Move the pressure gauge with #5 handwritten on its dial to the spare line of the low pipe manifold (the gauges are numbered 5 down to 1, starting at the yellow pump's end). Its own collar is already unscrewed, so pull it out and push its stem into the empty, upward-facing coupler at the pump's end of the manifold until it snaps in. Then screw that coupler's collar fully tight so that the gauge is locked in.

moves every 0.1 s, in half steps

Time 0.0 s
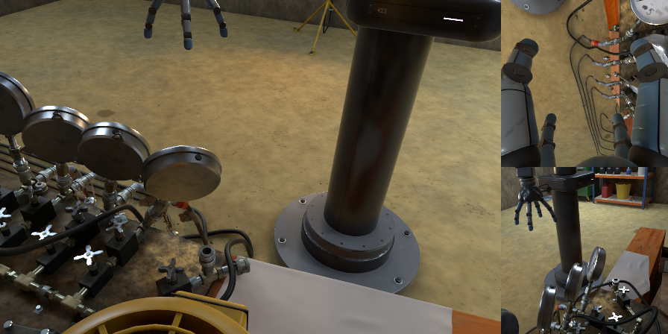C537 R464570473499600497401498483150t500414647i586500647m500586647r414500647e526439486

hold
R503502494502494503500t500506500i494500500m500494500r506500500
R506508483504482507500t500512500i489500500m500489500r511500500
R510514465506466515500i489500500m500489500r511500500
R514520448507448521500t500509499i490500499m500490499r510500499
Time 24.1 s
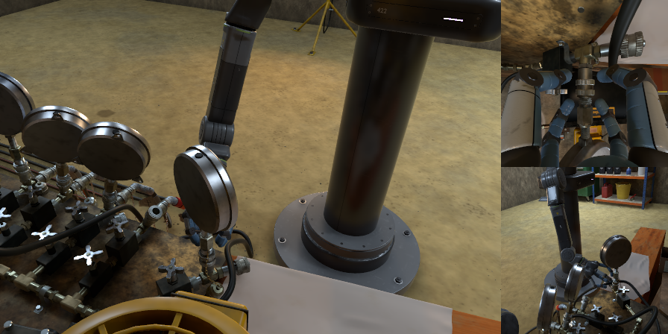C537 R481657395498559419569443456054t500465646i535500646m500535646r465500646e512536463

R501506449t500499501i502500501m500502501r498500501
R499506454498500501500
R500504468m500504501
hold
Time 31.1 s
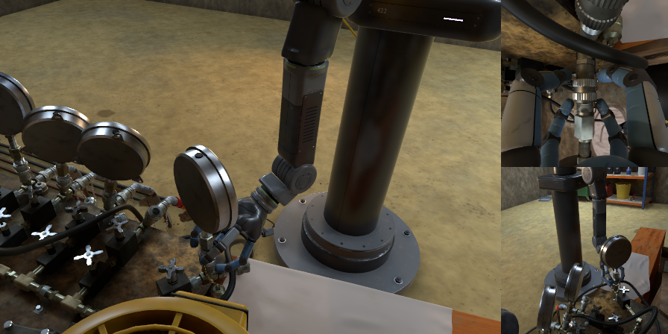C537 R481658386431558457503443418054t500465647i535500646m500535646r465500646e531531417

R497502506500446500500
R498502505500446500500
R497502506500444500500
R497500506500444500500
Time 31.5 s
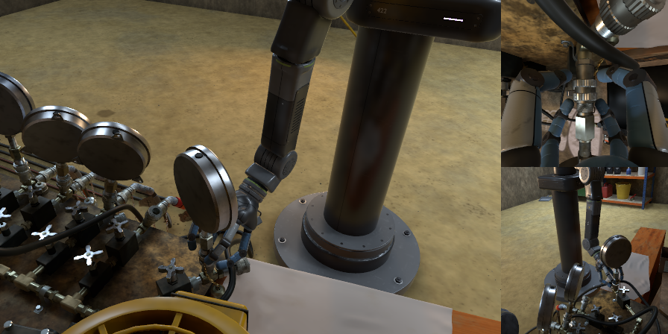C537 R481659386446558440525443422054t500465647i535500646m500535646r465500646e529531420

R496500505500444500500
R495500503500444500500
R495500503500444500500
R495500503500446500500
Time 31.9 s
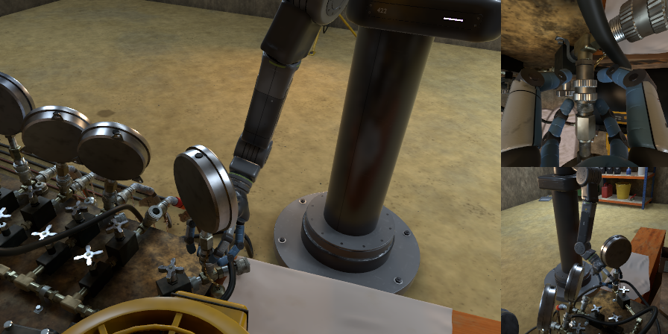C537 R481658386465558426547443433054t500465647i535500646m500535646r465500646e527534424

R495500503500446500500
R495500503502446499500
R497500502502452499500
R497500502502458499500e490526543
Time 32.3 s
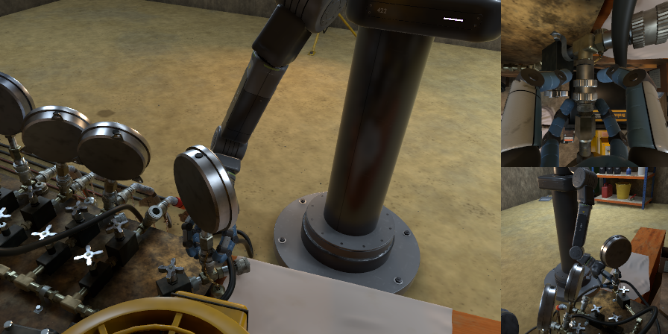C537 R480658386487558420563443448054t500465647i535500646m500535646r465500646e527539429

Re489516534
R498500501500484500500
hold
Rt500503500i498500500m500498500r502500500
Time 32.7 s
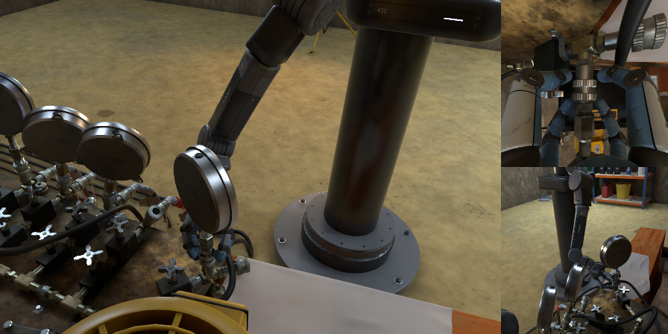C537 R480658386497559419569443456054t500465647i535500646m500535646r465500646e526541433

Rt500509500i492500500m500492500r508500500
Rt500512500i489500500m500488500r512500500
Rt500512500i488500500m500488500r512500500
Rt500500499i498500500m500491500
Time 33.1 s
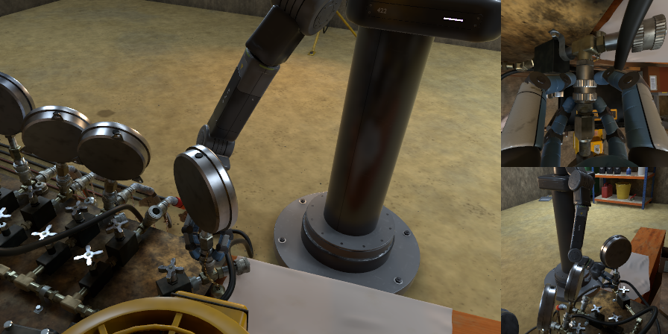C537 R480659386497559419569443456040t500472647i529500647m500529647r471500647e526541433

Rt500511494i484500493m500484493r515500493
Rt500522488i469499483m500469482r530500483
Rt500530483i459500473m499460472r540500473
R500500500500502500500i461499475r539501474
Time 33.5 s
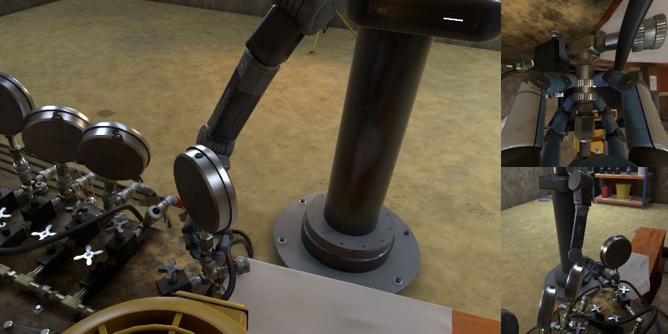C537 R480658386497559419569443456036t500475646i527501646m501527647r473499647e526541433

R502500499497510499500i463497477
R503498498497520499500t500526485i465495479m497461473r535507477
R506498499497534499500i465493479m496460472r530512480
R508496498497544499500t500525486r530514480
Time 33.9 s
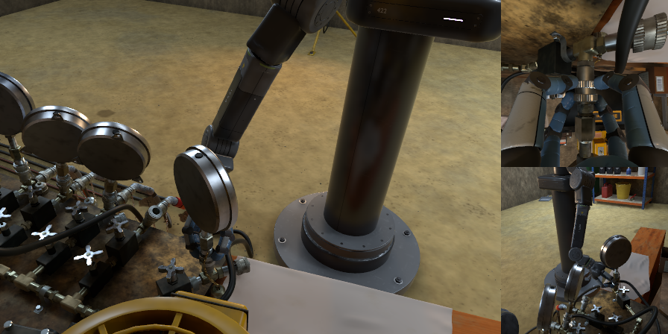C537 R480659386491560420566443450034t500477645i525504644m503527647r479492644e525539431

R507496496497550499500
R507498496497554499500i465491479r530516480
R507498496497554499500
R507498496496556500500i465490479m495459471r530518480
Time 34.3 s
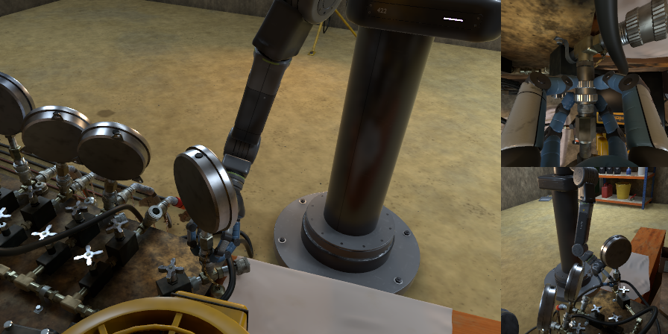C537 R481659387473560425552443436034t500477645i525504644m503527647r479493644e525534426

R506496494497554502500
R506496494497556502500i465489479m494460472r530519480
R506496494498554501500i465488479r530520479
R505496493498556501500
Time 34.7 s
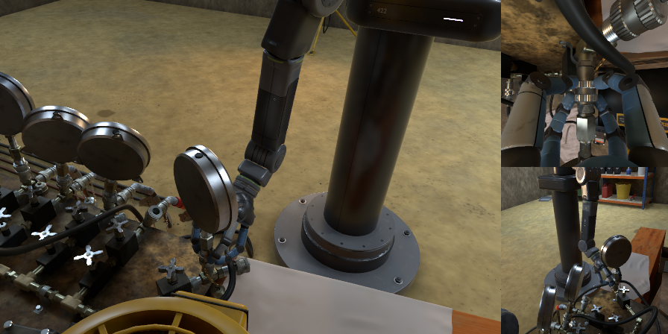C537 R481659386452559435532443424034t500477645i525503644m503527647r479494644e526531423

R505496493498556501500i465487479m494459471r531522479
R505496493497556502500t500526485i464497478m497460473r533506478
R504496491497556502500
R502498492498554504500
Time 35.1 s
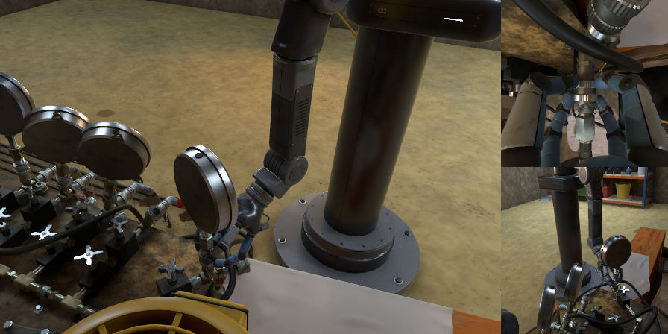C537 R481659386434560454506443418034t500477645i525504644m503527647r479493644e528530420

R502498492499554503500
R501496490498556504500
R500496491497556502500
R500496491497556502500
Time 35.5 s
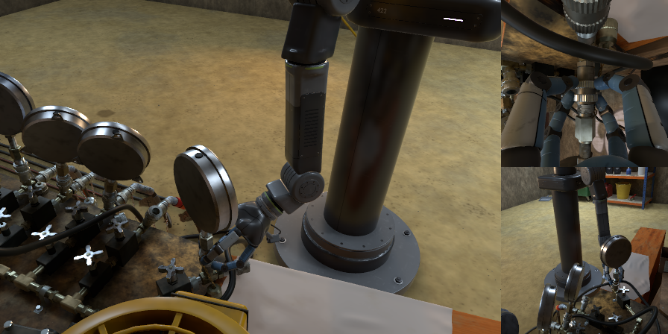C537 R482659386425560472486444418033t500478644i525505644m503527647r480492644e531531418

R500496491497556502500
R497496490498556504500
R497496490498556504500
R497496490498554504500
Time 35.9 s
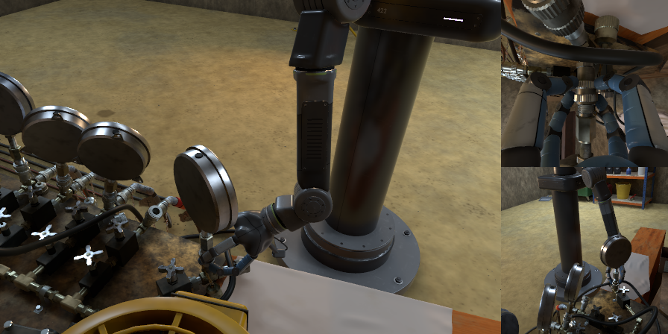C537 R482659386420559497461444427033t500478644i525504644m505527647r481491643e534535417

R495496491498550504500
R493496492498544504500
R492496493499532503500
hold
